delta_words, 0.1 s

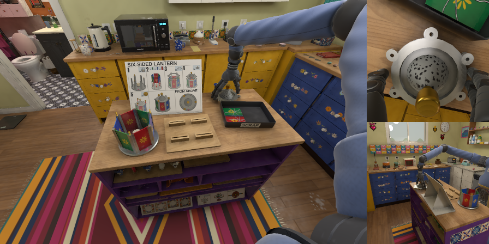R 288 523 834, 0 100 0, -94 0 -34, 152, tips 0 -95 175, 15 93 176, -15 93 177. Camera 554, 0 68 73, 100 0 0

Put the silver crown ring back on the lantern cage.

R right 0t500504501i500497501m500496501
